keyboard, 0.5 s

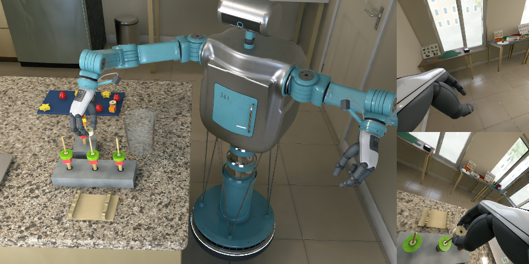R -330 777 979, 12 99 -7, -50 0 -86, 21, tips 16 27 124, 21 62 125, 4 63 125. L 398 700 712, -49 87 -6, -12 0 99, 14, tips 15 -27 124, 15 -67 125, 7 -44 74. Base. Camera 991, 2 62 79, 100 -4 0

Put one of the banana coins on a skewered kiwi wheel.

R> d1 f15 s1 x15
